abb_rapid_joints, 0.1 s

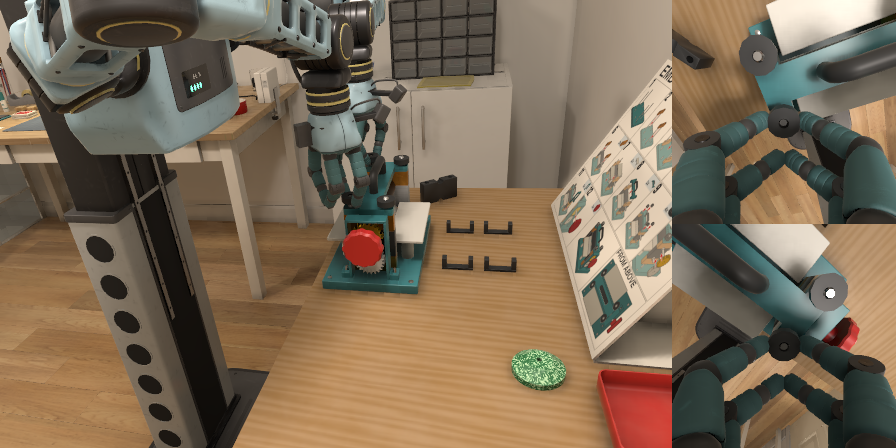R joints 114 38 -116 127 -81 70 -45, 352 -100 945, 0 0 -100, 63 -78 0, 21, tips 19 -18 130, 19 19 131, -19 6 126, -19 -6 126. L joints 89 39 -92 126 -93 89 -23, 349 87 944, 0 0 -100, -34 -94 0, 21, tips 19 18 130, 19 -19 131, -19 -6 127, -19 7 127. Torso joints 694. Base. Camera 546 -757 1257, -26 85 -46, 96 24 -10
T_ROB_R: MoveAbsJ [113.8,37.6,-116.1,126.9,-81.1,70.2,-45.3], vmax, fine, tool0;
T_ROB_R: g_MoveTo 20.6;
T_ROB_R: Set_thumb [19.0,-18.0,130.3];
T_ROB_R: Set_index [18.6,18.8,131.0];
T_ROB_R: Set_middle [-18.6,5.9,126.3];
T_ROB_R: Set_ring [-18.6,-6.0,126.4];
T_ROB_L: MoveAbsJ [88.6,39.2,-91.9,125.9,-92.6,88.6,-23.2], vmax, fine, tool0;
T_ROB_L: g_MoveTo 20.6;
T_ROB_L: Set_thumb [18.8,18.1,130.4];
T_ROB_L: Set_index [18.6,-18.7,131.2];
T_ROB_L: Set_middle [-18.6,-5.7,126.6];
T_ROB_L: Set_ring [-18.6,7.3,126.7];
Set_torso [693.6];
Set_base [0.0,0.0,0.0];

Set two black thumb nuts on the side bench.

T_ROB_R: MoveAbsJ [111.7,39.2,-114.4,125.0,-81.8,72.2,-87.9], vmax, fine, tool0;
T_ROB_R: g_MoveTo 5.5;
T_ROB_R: Set_thumb [19.0,-4.8,125.2];
T_ROB_R: Set_index [18.6,-2.2,122.0];
T_ROB_R: Set_middle [-18.6,-0.3,123.1];
T_ROB_R: Set_ring [-18.6,-1.0,123.4];
T_ROB_L: MoveAbsJ [87.6,36.9,-90.8,124.7,-93.2,89.1,18.0], vmax, fine, tool0;
T_ROB_L: g_MoveTo 5.6;
T_ROB_L: Set_thumb [18.6,6.1,126.4];
T_ROB_L: Set_index [18.6,2.3,122.2];
T_ROB_L: Set_middle [-18.6,0.3,123.6];
T_ROB_L: Set_ring [-18.6,2.3,124.7];
Set_torso [692.8];
Set_base [0.0,-0.2,0.0];
